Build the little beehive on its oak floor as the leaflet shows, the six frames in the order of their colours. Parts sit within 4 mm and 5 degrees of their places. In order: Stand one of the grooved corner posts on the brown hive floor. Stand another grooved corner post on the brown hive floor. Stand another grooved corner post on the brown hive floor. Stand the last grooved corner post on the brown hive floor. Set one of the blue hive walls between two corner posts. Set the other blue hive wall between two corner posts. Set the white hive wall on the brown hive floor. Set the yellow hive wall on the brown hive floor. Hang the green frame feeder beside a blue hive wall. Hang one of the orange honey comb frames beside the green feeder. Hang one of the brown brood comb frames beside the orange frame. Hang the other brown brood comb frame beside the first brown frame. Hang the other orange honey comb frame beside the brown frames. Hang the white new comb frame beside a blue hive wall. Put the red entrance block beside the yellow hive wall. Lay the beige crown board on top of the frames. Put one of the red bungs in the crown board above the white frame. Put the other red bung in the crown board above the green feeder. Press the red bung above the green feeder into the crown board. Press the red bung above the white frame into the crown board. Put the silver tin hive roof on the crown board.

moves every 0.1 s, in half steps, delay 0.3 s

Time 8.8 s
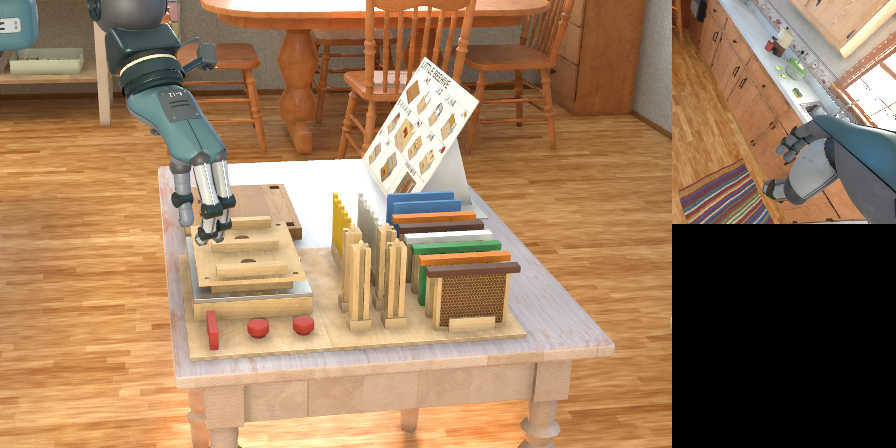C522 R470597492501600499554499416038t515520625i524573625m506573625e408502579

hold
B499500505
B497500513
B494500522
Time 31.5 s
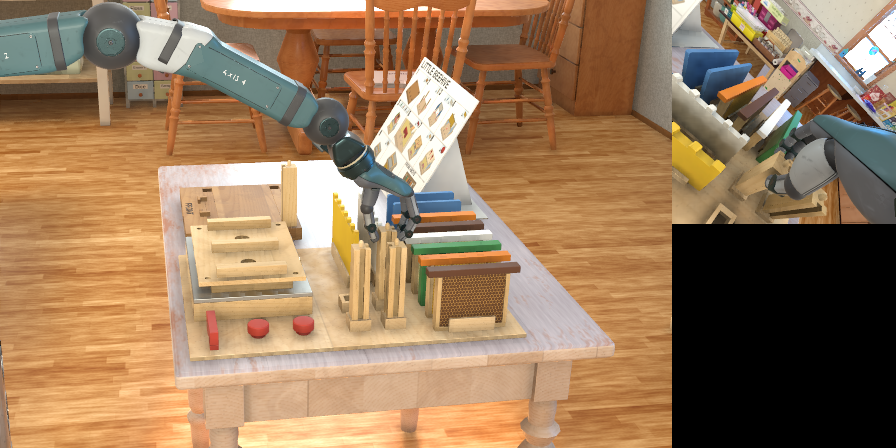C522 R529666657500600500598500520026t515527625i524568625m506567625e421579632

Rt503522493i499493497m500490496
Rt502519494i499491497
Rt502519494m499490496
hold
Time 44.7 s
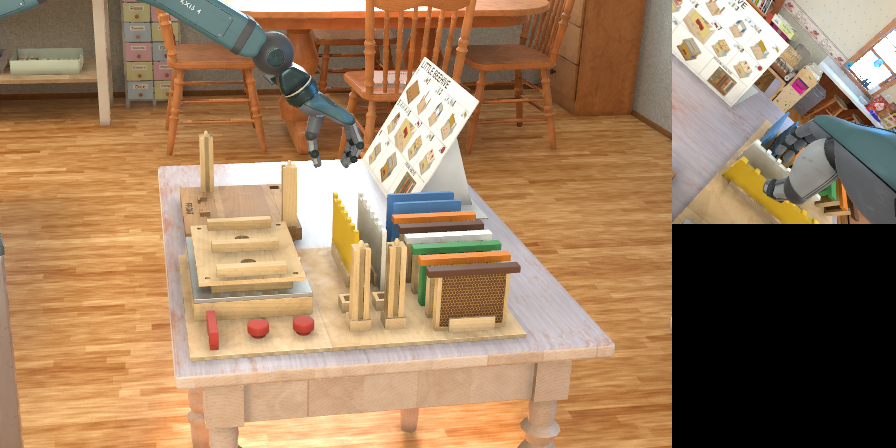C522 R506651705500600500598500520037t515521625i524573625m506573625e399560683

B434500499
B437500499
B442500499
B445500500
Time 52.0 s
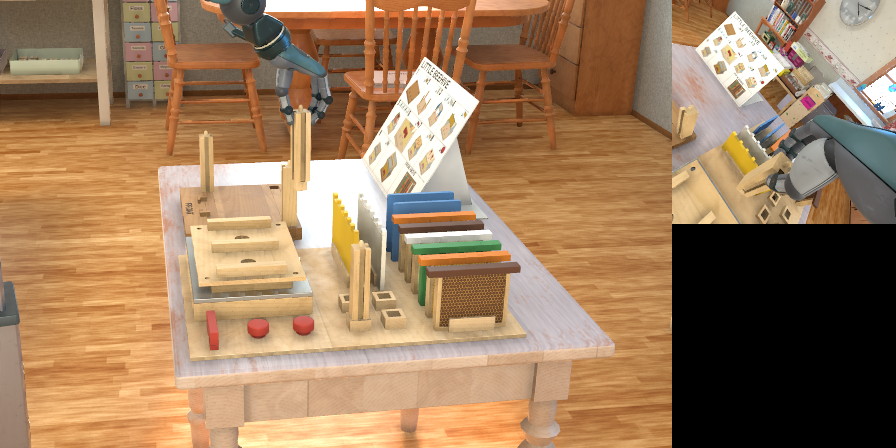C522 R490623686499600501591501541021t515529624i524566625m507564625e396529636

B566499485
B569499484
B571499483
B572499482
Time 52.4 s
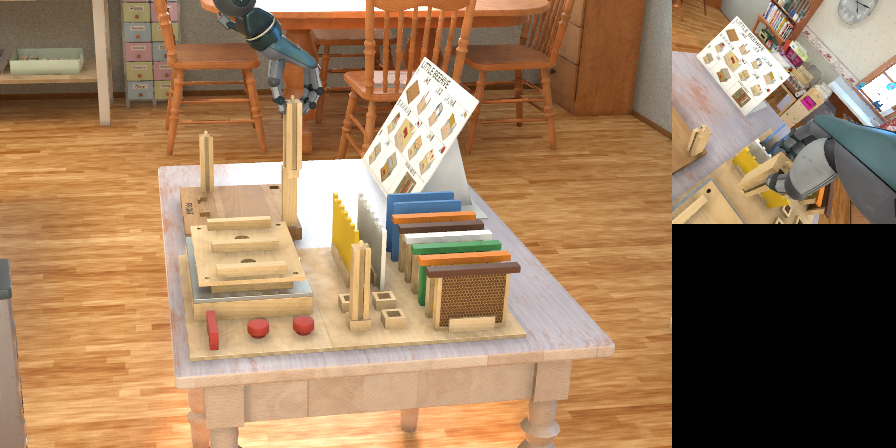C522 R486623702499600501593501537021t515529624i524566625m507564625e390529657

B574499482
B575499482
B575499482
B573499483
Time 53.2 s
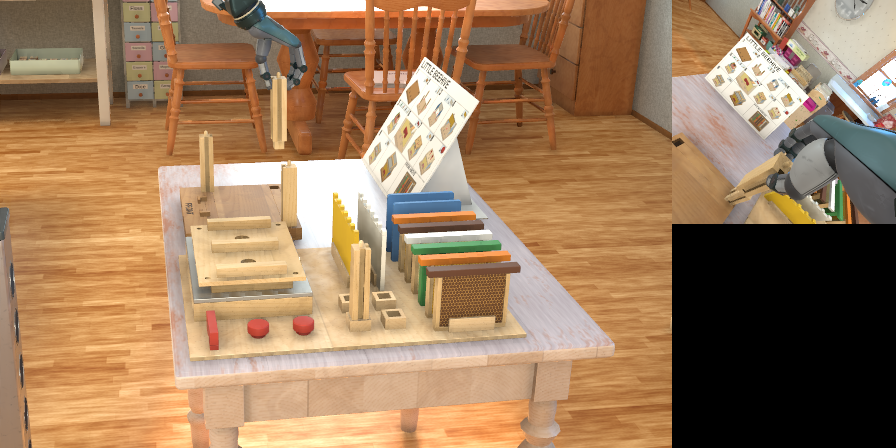C522 R478623747499600501596501528021t515529624i524566625m507564625e377529712

B560499486
B555499487
B549499489
B543499490
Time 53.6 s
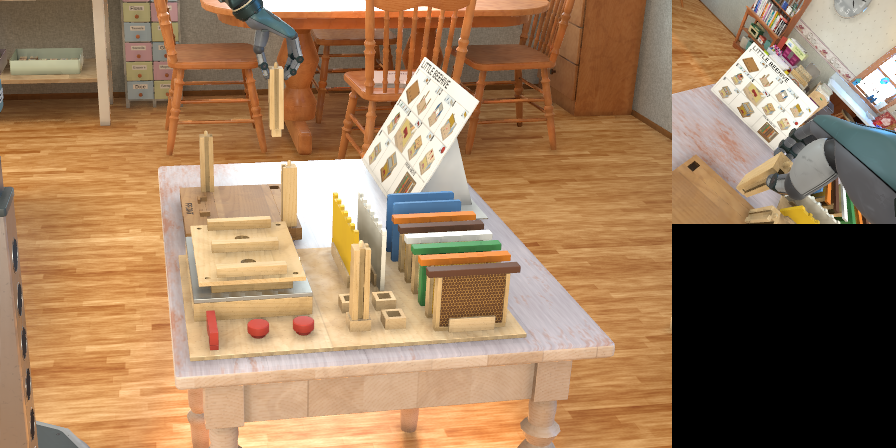C522 R476623768499600501597501523021t515529624i524566625m507564625e374529737

B538499492
B532499493
B525500495
B518500497
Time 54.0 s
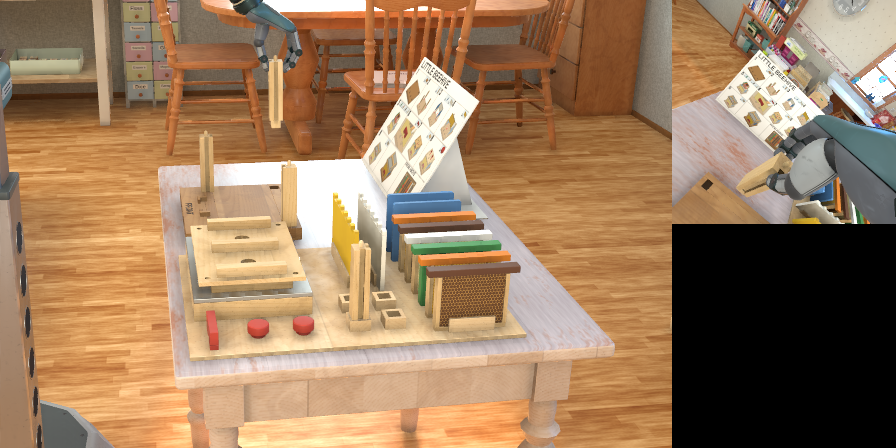C522 R475623783499600501598501519021t515529624i524566625m507564625e372529757

B512500498
hold
hold
hold
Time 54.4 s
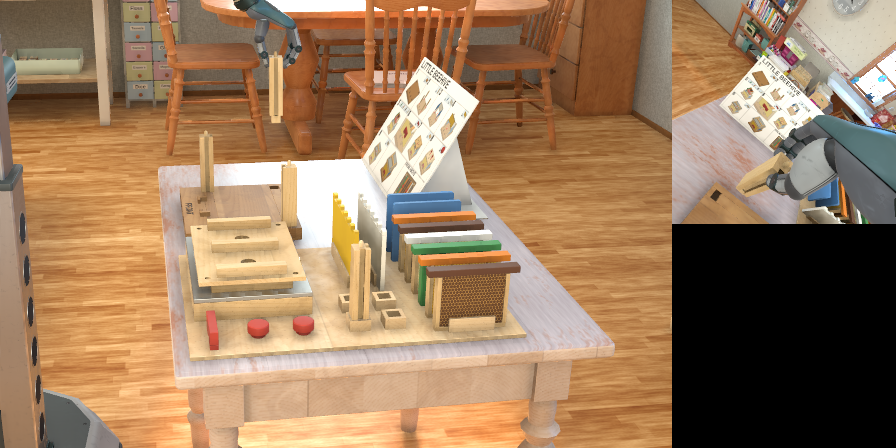C522 R474623792499600501598501518021t515529624i524566625m507564625e371529767

hold
hold
R497544507499498498500
R493588512499496498500t502514497i499494499m499494498
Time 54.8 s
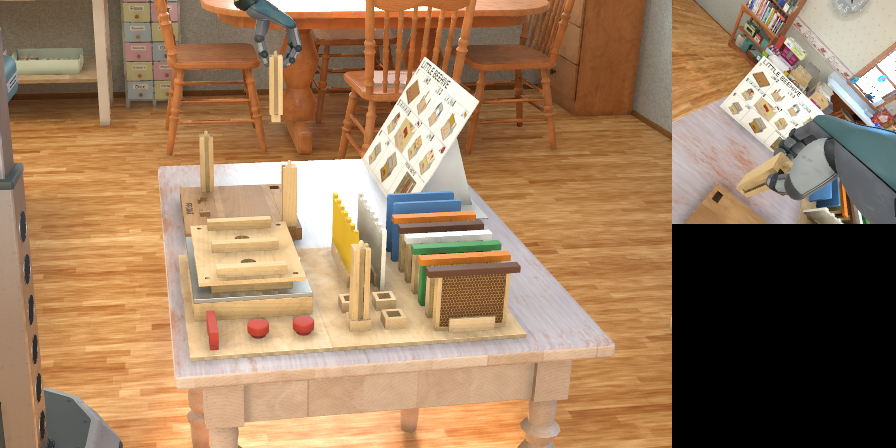C522 R474623793499600501598501518021t515529624i524566625m507564625e371529768

R493612514499496498500t502515496
R495608510499496498500t502514496
R496598505t502514496i499493498
R498586501
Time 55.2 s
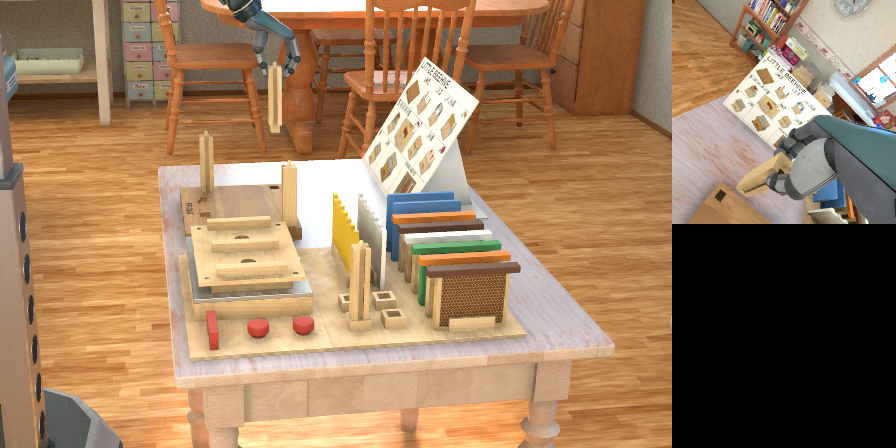C522 R474632794500600501598500519021t515529624i524566625m507565625e374532769

R500570500t501513497
R500552500
R498528501
hold
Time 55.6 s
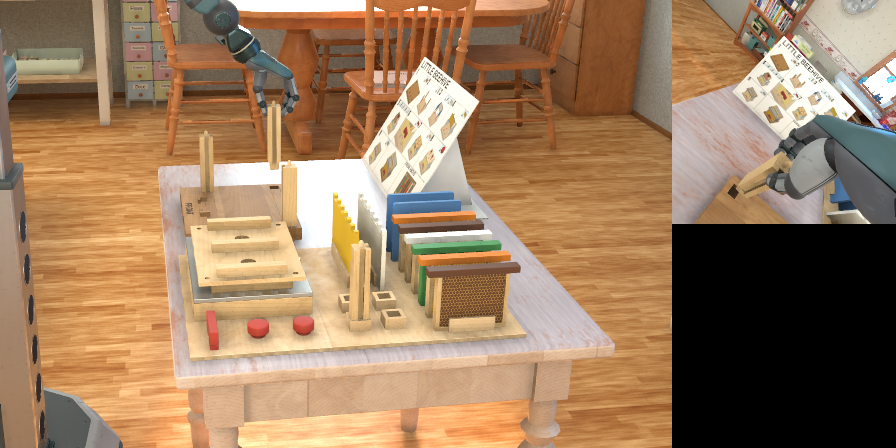C522 R473653795500600500598500521021t516529624i524566625m506565625e382541772

hold
hold
R500500500
R500504500
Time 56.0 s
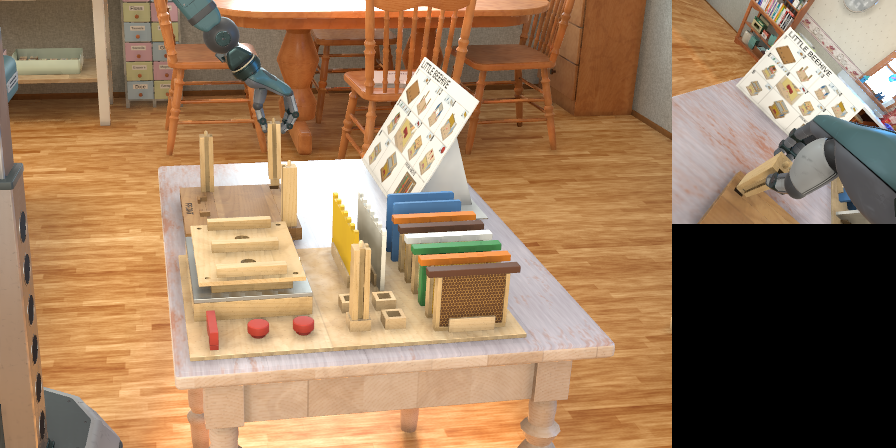C522 R473660795500600500598500521021t516529625i524566625m506565625e385545772

R500508500498498501500
R501510502
R501512502498498501500
R500512500
R499510498
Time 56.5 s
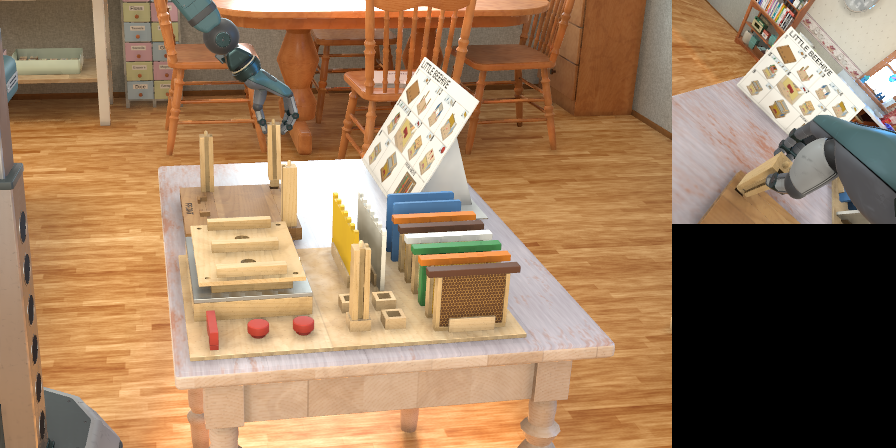C522 R473661795500600500598500521021t516529625i524566625m506565625e385546772

R500510500
R500512500
R500512500
R500508500
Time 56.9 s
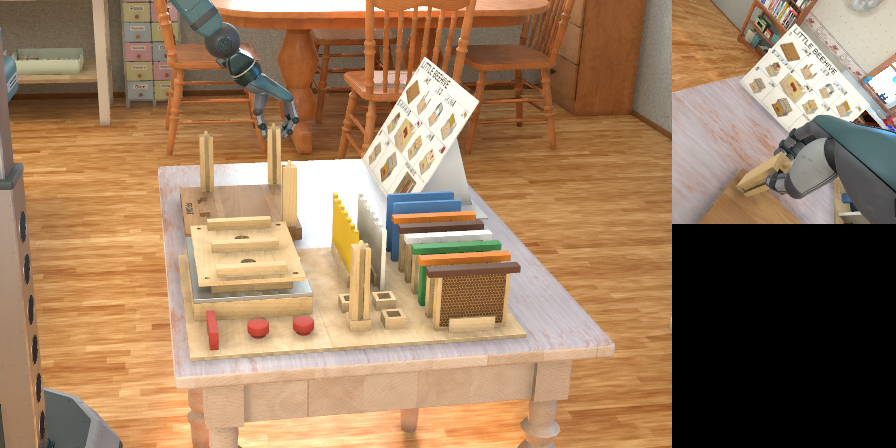C522 R473664795499600499597501522021t516529625i524566625m506565625e386547773

hold
R500500500
hold
Rt500513496
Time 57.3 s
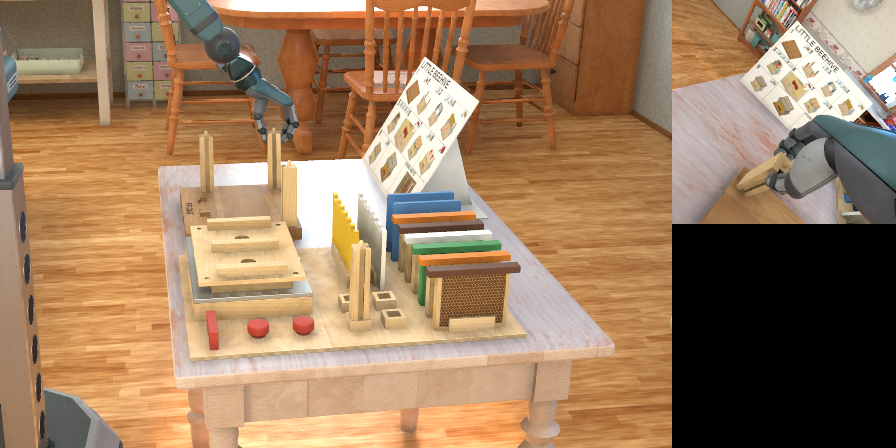C522 R473666796500600499597501522021t516529625i524566625m506565625e387549773

Rt500508498i500496499m500497499
Rt500501500i500499500m500499500
Rt501498500i500502500m500502500
Rt501496500i500504500m500504500
Rt500492500i500508500m500508500
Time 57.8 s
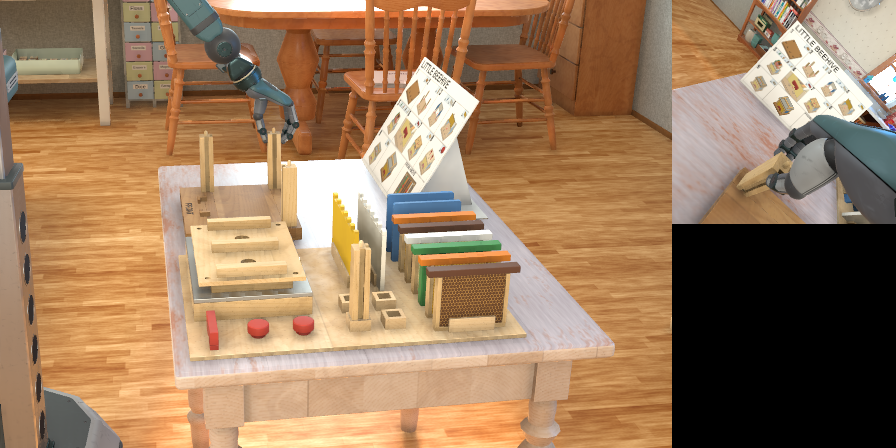C522 R473666796500600499597501522022t515529625i524566625m506565625e387549773

hold
Rt500496500i500503500m500504500
hold
R500492500i500499500
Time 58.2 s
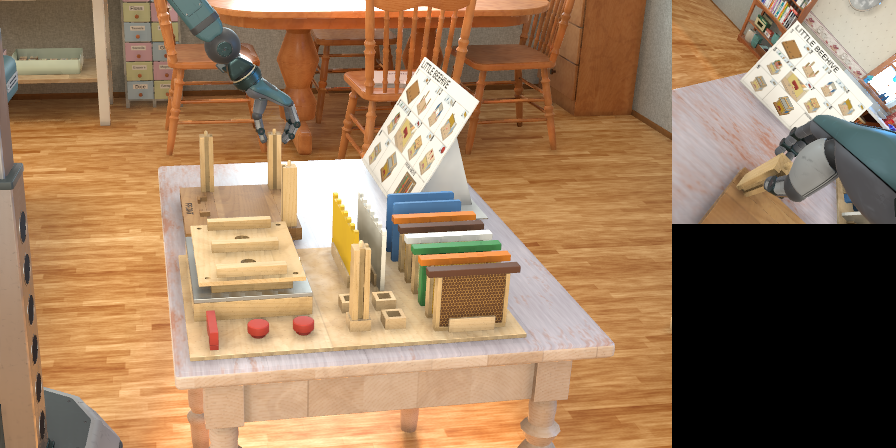C522 R473666795500600499598501522034t515523625i524572626m506571625e387549773

R500476500
R500456500
R500436500
R513432501496496498500
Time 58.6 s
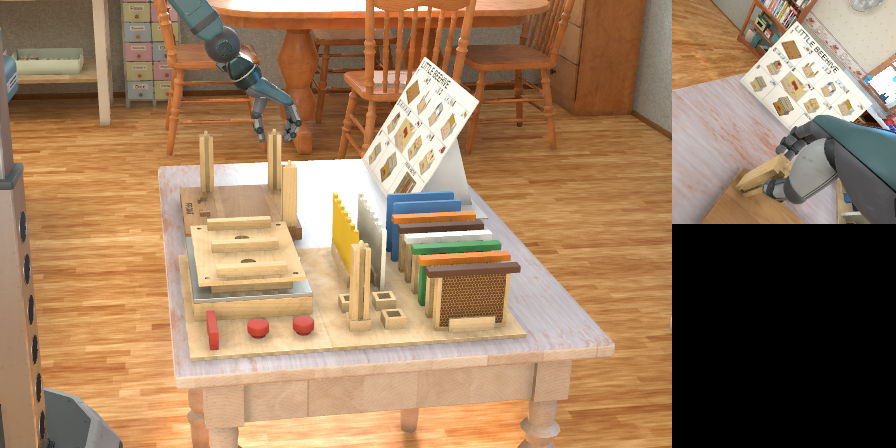C522 R473665796499600499598501522038t515520625i524573626m506573625e387549773

R537448502490486495500
R560470504485478491500
R574490507481474489500
R576500508478472488500
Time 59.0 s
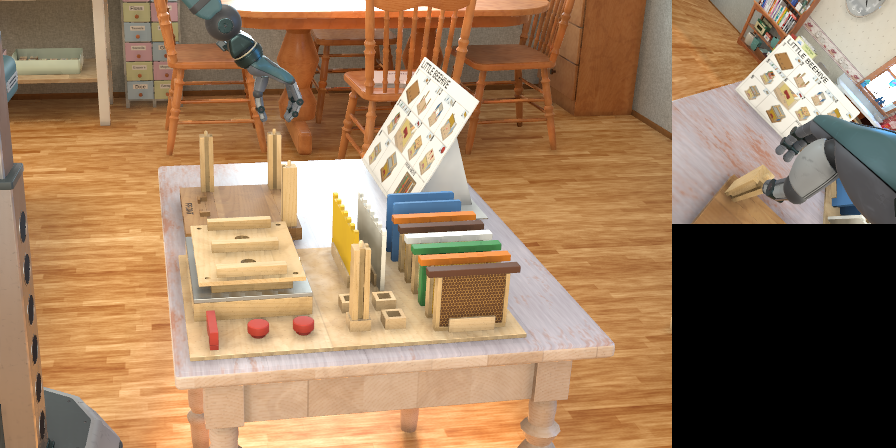C522 R475653796501600498597500525038t515520625i524573626m506573625e383542772

R577504505478472488500
R577504505478472488500
R578504507477472486500
R579502509477472486500
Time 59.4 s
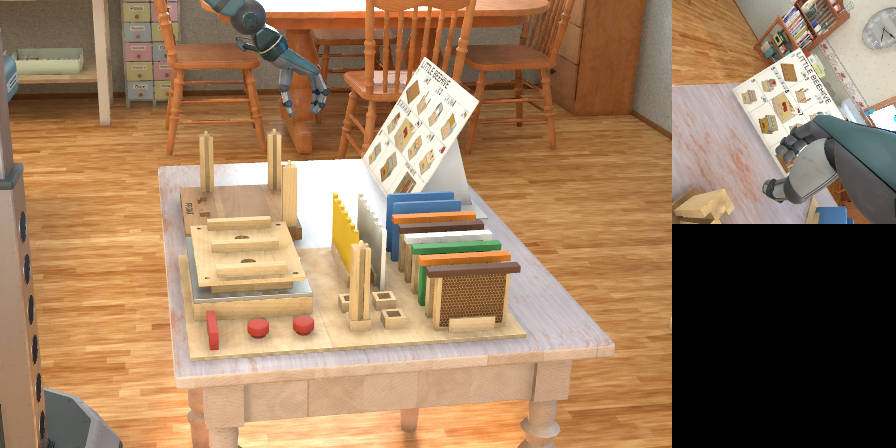C522 R491650796510598484590498543038t515520625i524573626m506573625e388549773

R580502506477474486500
R564502504482478487500
R534500502490488492500
hold
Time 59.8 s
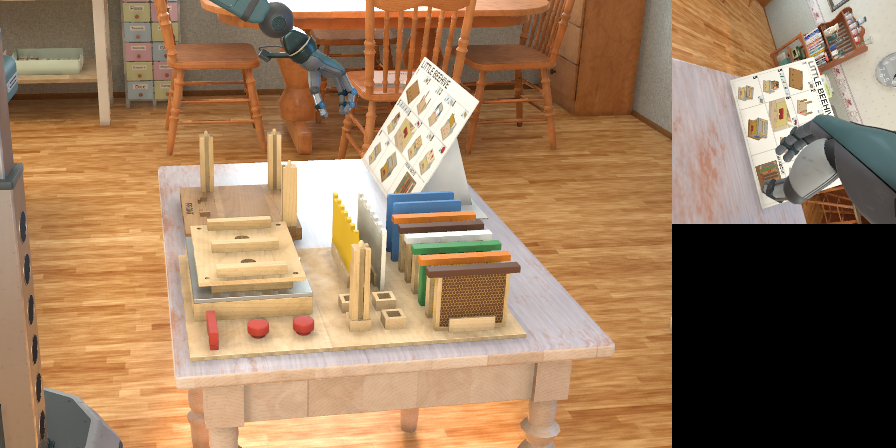C522 R508651797523593472579499561038t515520625i524573626m506573625e395565774

hold
hold
hold
hold
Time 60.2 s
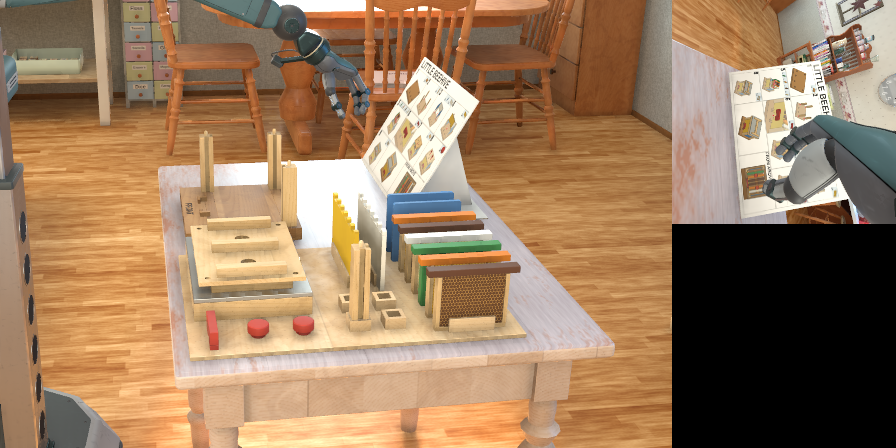C522 R515651797529590468574500567038t515520625i524573626m506573625e398576775

R499498503
hold
hold
hold
B497500500
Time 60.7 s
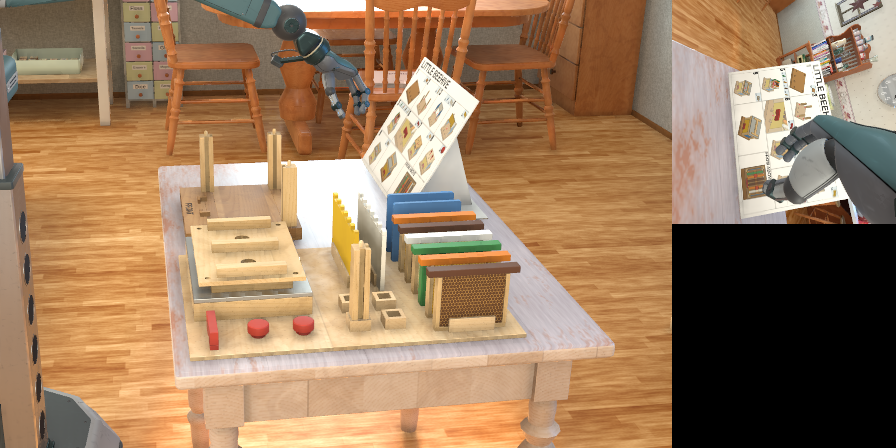C522 R515651798529590468574500567038t515520625i524573626m506573625e398576775

B488500497
B473500493
B459500488
B448501484
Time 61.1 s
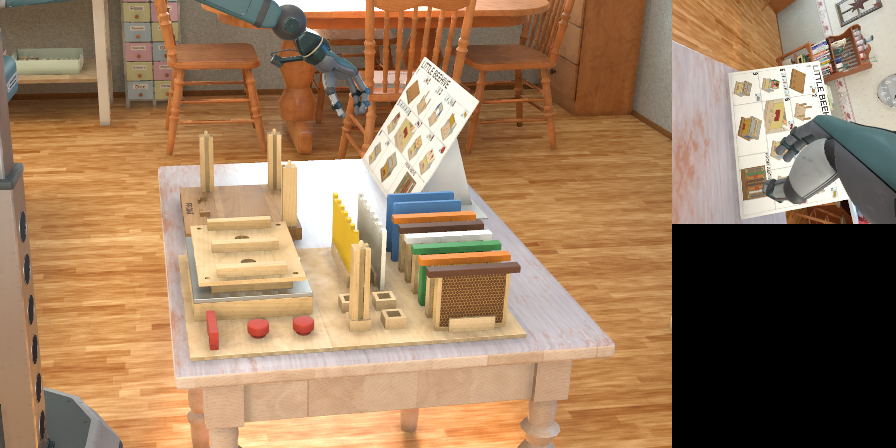C522 R515651798529590468574500567038t515520625i524573626m506573625e398576775

B442501482
B439501483
B441501485
B447501485
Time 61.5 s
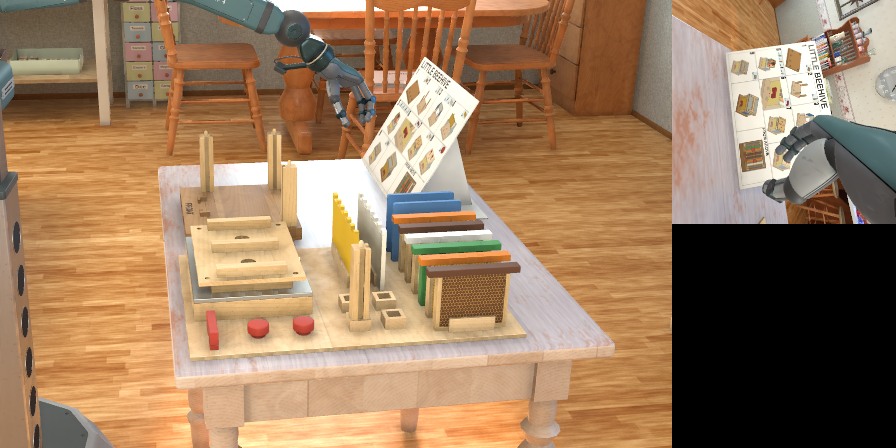C522 R518651776528590467576500565038t515520625i524573626m506573625e400576757

B457501488
B470500492
B485500497
B496500494
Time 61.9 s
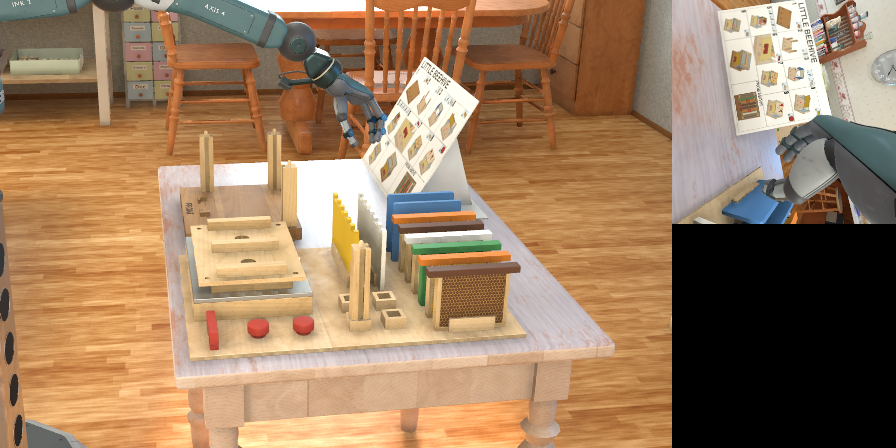C522 R521651741527590466579500561038t515520625i524573626m506573625e403576728

B501500482
R501500497 B501500466
R500500493 B500500452
R500500496 B500500440
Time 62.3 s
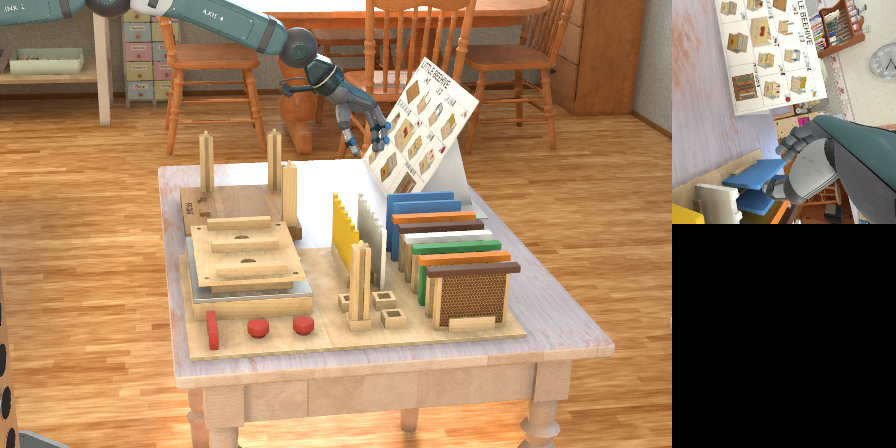C522 R522651730526590465580500560038t515520625i524573626m506573625e403576718

B500500432
R500500500 B500500428
B500500428
R499500498 B500500431
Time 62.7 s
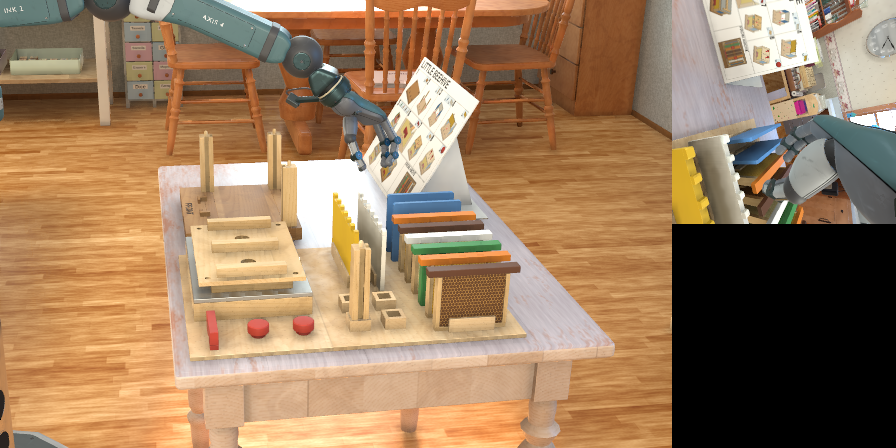C522 R525651703521590462587500549038t515520625i524573626m506573625e406576707

B500500439
B500500451
R501498502 B500500464
B500500479
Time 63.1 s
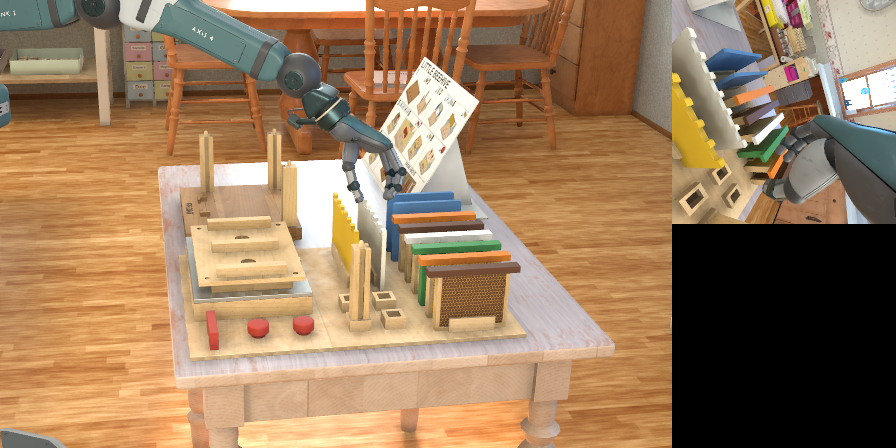C522 R522651660513590458596500529038t515520625i524573626m506573625e407576689

R499500503
R499500503
hold
hold
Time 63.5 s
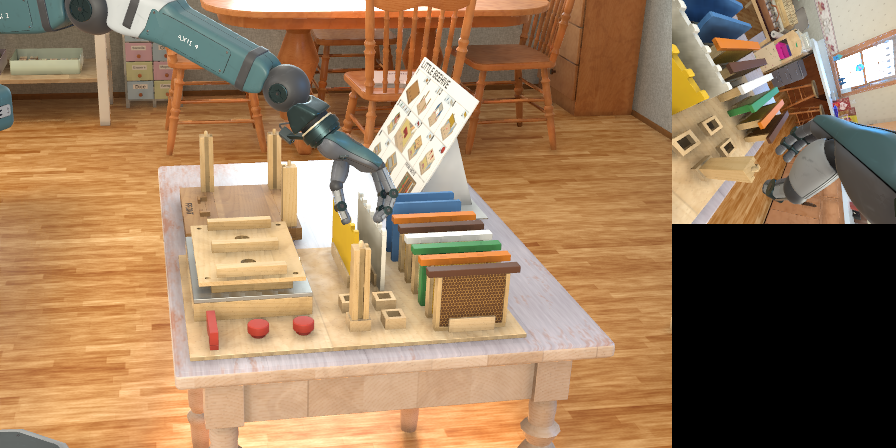C522 R517651637508590457598500518038t515520625i524573626m506573625e406576679

hold
R501528502
R499554503
R499564503
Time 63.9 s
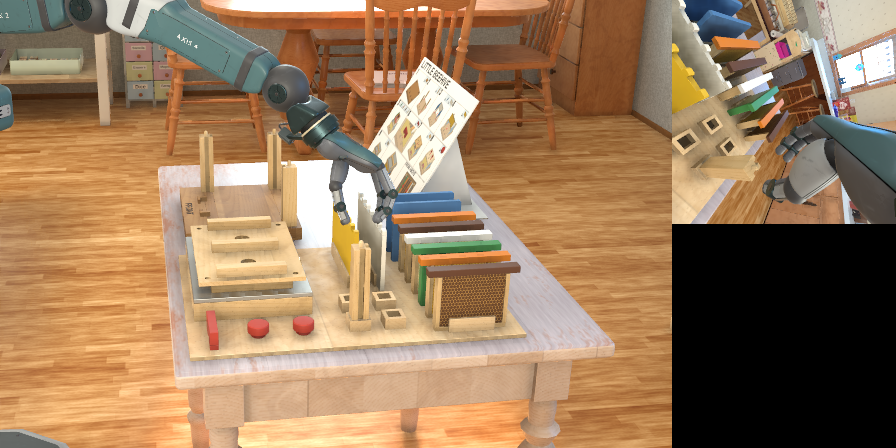C522 R517651637508590457598500518038t515520625i524573626m506573625e406576679

R500552500
R500542500
R500532500
R500518500
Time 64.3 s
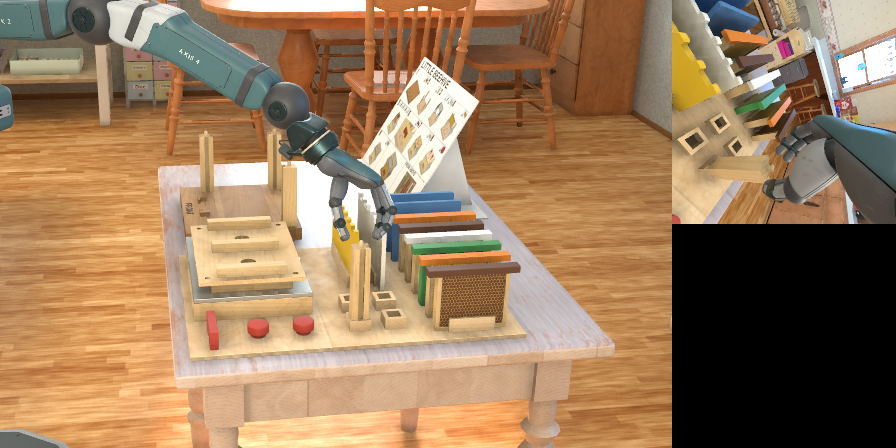C522 R517659638508590457598500518038t515520625i524573626m506573625e407581679

hold
hold
hold
hold
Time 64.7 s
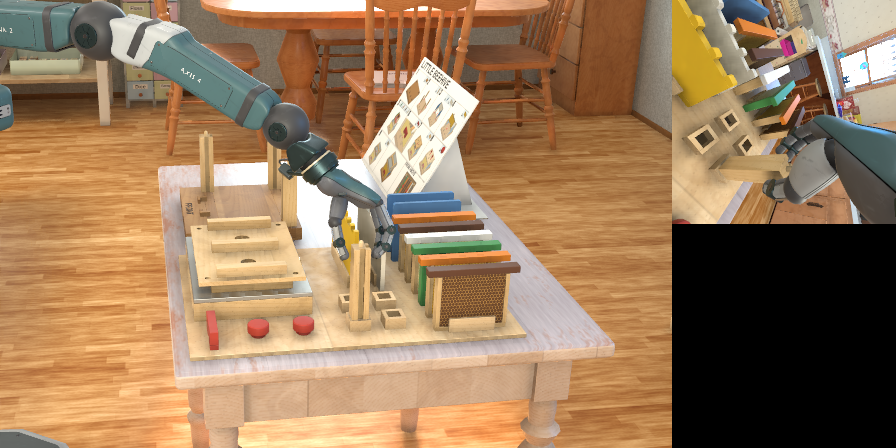C522 R517667638508590457598500518038t515520625i524573626m506573625e407587679

hold
hold
R499500498
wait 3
Rt500506500i500494500m500495500
hold
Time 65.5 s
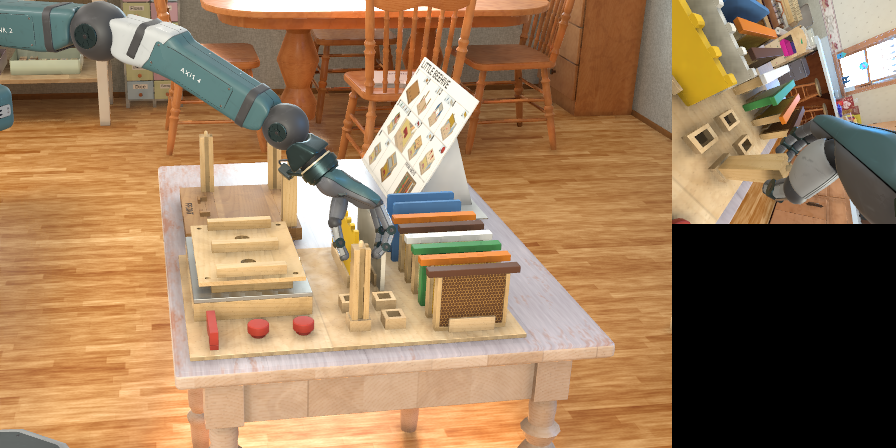C522 R517666637508590457598500518038t515520625i524573626m506573625e407587679

Rt500506500i500494500m500495500
Rt500505500i500494500m500495500
Rt500505500i500494500m500495500
Rt500500499i500499500m500497500
Rt500509498i499496499m500497499
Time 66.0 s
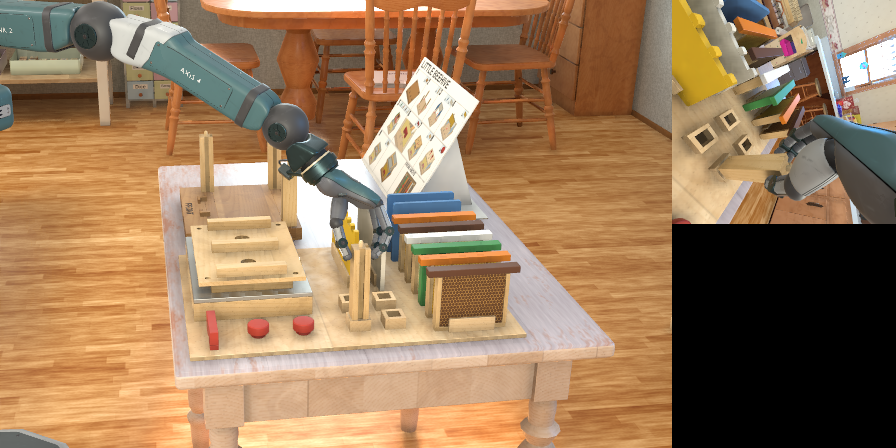C522 R517666637508590457598500518027t516526625i524567626m506568625e407587679

Rt501517495i499493497m500495497
Rt502523493i498490497m500492496
Rt502521494
Ri498489497m499491497
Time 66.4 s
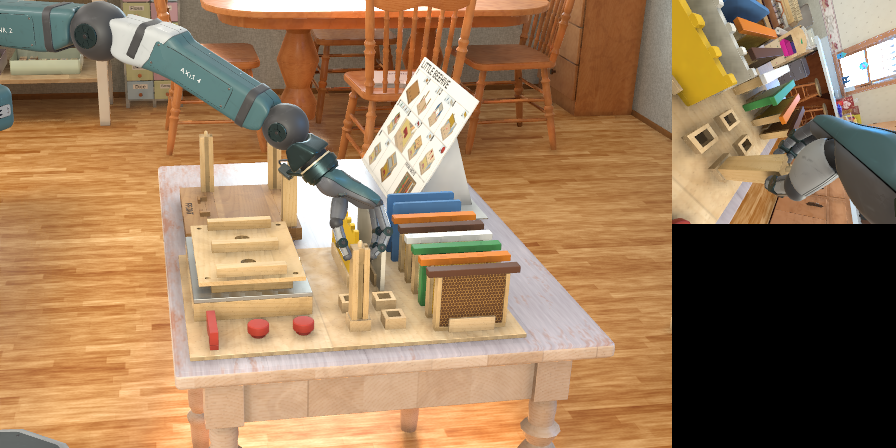C522 R517666638508590457598500518024t515526625i524565626m506566626e407587679

hold
R500488500
R499466498
R499442498
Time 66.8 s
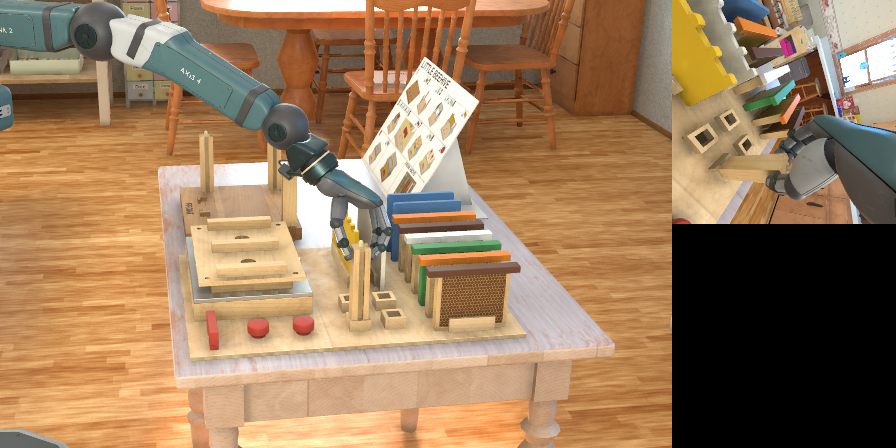C522 R517667637508590457598500518023t515528624i523566626m506566625e407587679

R500426500
R500410500
R500400500
R498394501
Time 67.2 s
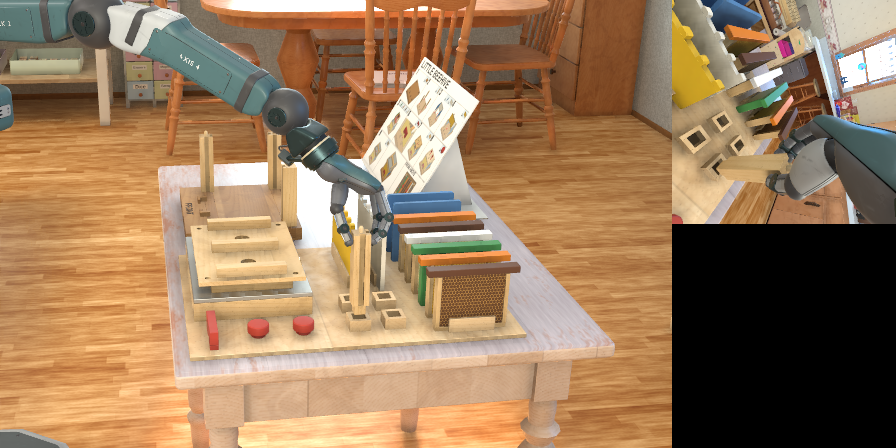C522 R517658637508590457598500518023t515528624i523565626m506566625e407582679

R498394501
R501400516500498500500
R505414542500494500500
R505444571500490500500
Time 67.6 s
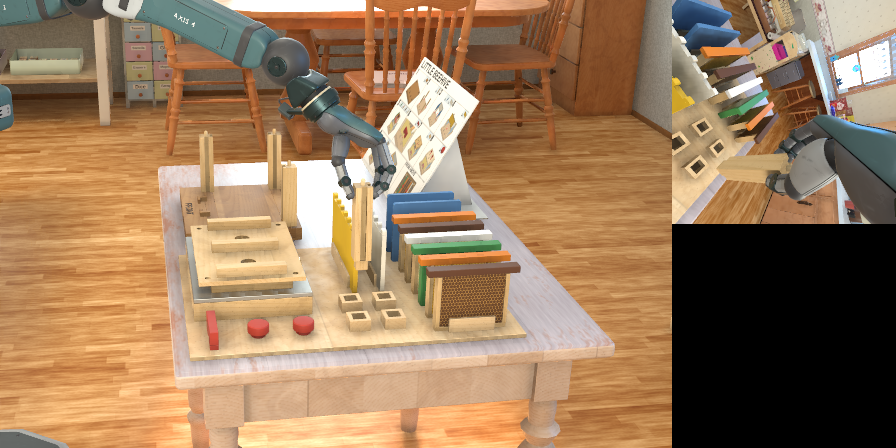C522 R517637637508590457598500518023t515528624i523565626m506566625e404570680

R504476592500488500500
R504498602501486502500
R502506608501484502500
R500506585500488500500
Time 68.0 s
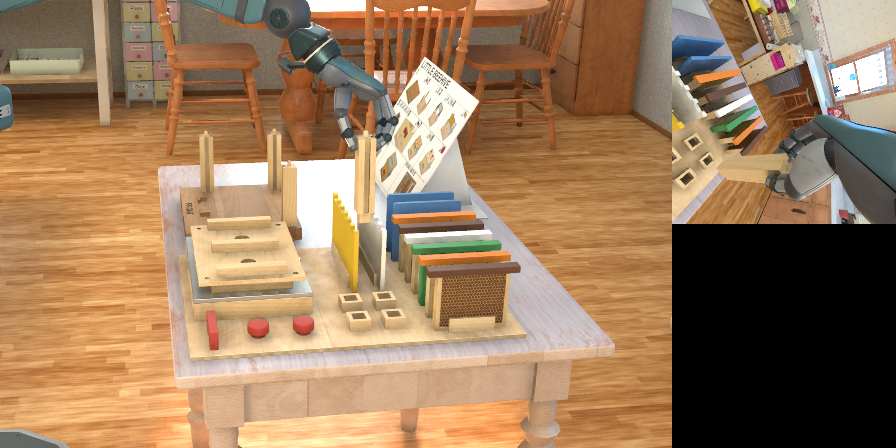C522 R518622648511590457597499523023t515528624i523565626m506566625e402560684

R499502543
R500500512
hold
hold
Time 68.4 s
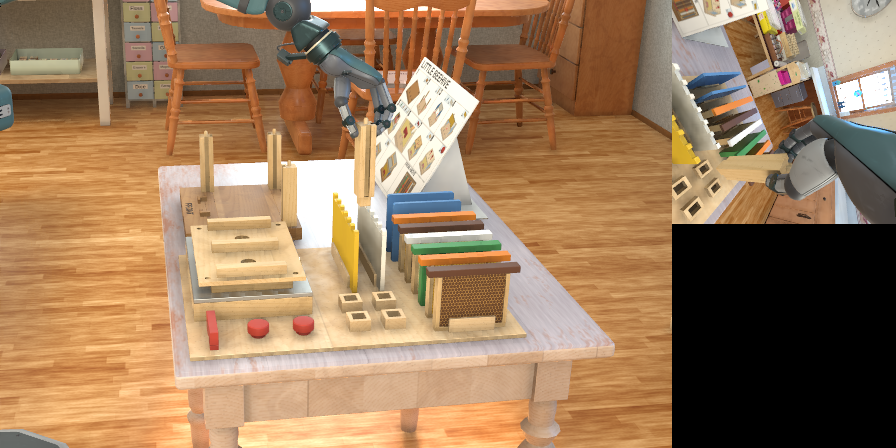C522 R518623667514590459595500532023t515528624i523565626m506566625e401553692

hold
hold
B497500507
B493500520
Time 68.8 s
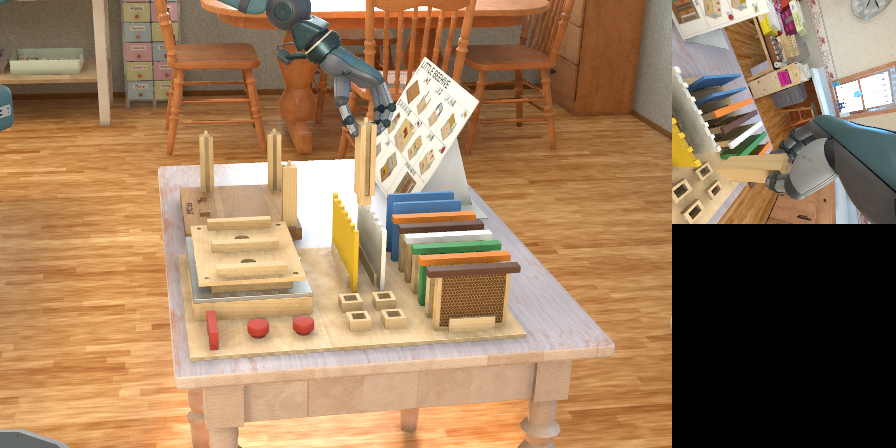C522 R519623667514590459595500532023t515528624i523565626m506566625e401553693

R498500501 B488500535
R498498501t501520494 B483499548
R499498503500498500500 B479499560
B476499568
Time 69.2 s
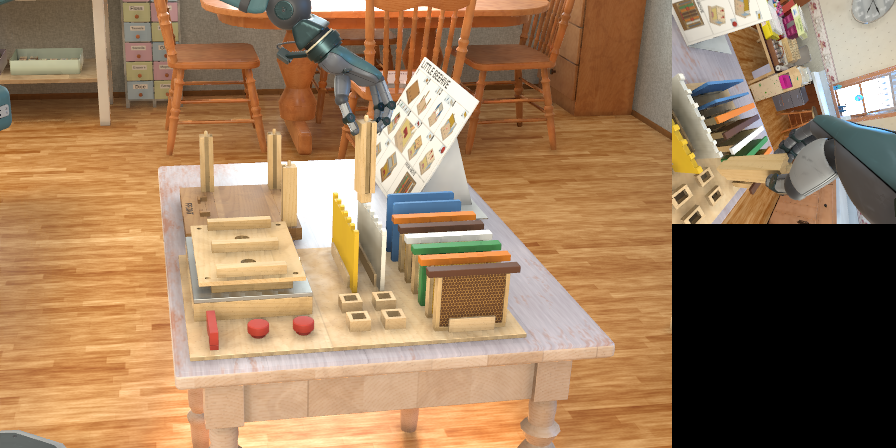C522 R519623673516590459593500535023t515528624i523565626m506566625e400553693

R498500501 B475498573
R498500501500500500500 B474498576
B474498575
B475498570
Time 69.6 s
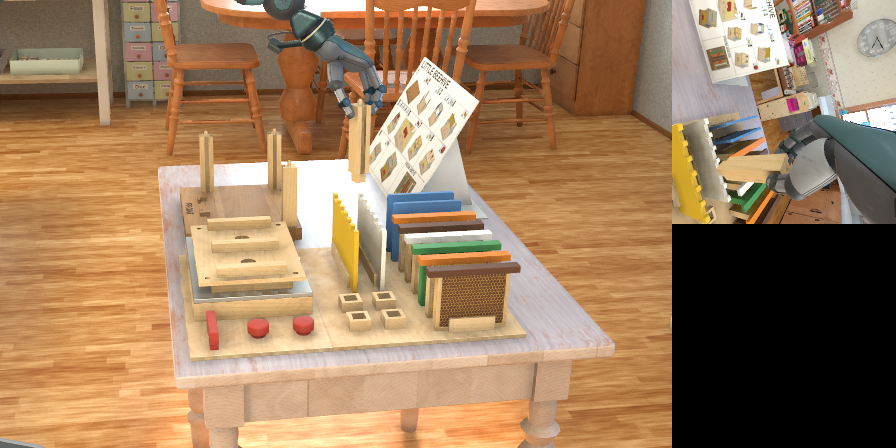C522 R516623700523590463585500552023t515528624i523565626m506566625e396553699

B477498565
B480499555
R501500502 B484499543
R502500499 B489499531
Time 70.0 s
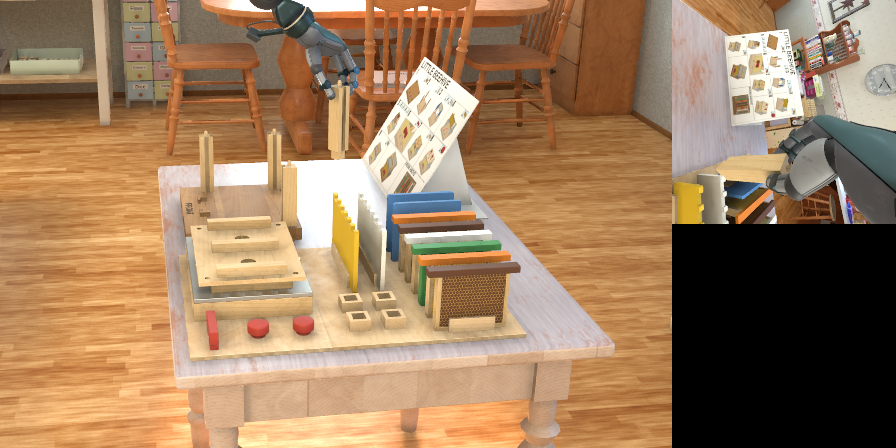C522 R506623733530590469572500570023t515528624i523565626m506566625e389553705

R502500499 B494500518
B497500507
R502500499 B494500505
B487499510
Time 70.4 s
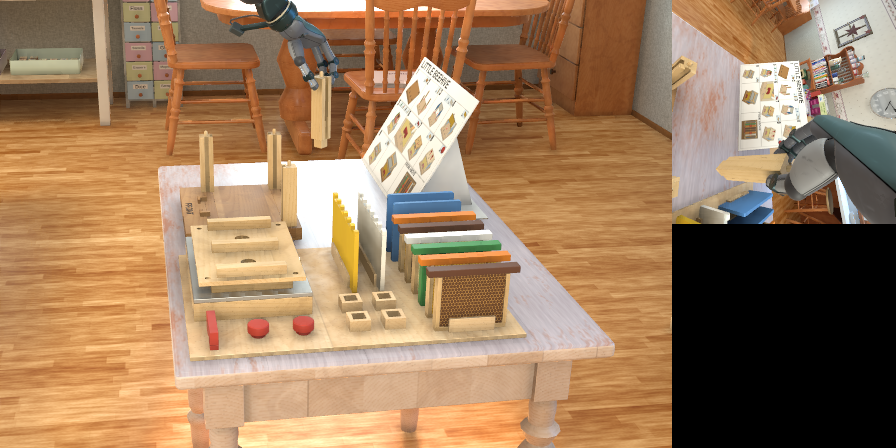C522 R498623748534590472563500577023t515528624i523565626m506566625e385553708

B478499517
R498498497 B471499522
R497498499 B464499526
B458498532
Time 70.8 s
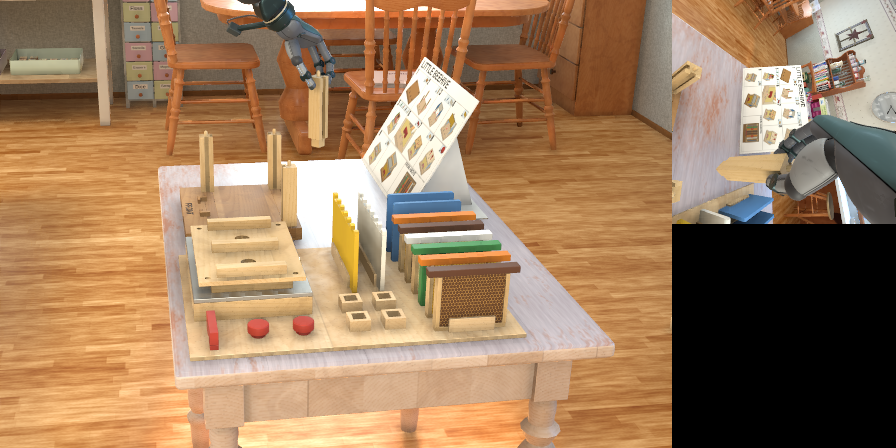C522 R496623750535590473561500579023t515528624i523565626m506566625e384553707

B452498537
R500500500 B446498541
R500500500 B441497545
B437497550
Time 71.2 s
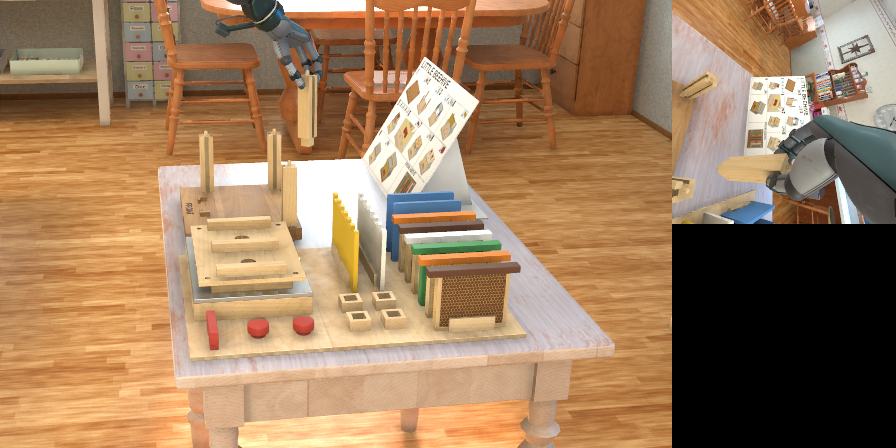C522 R490623750537590476554500584023t515528624i523565626m506566625e382553698

B434497552
B431496554
B428496557
B427496556
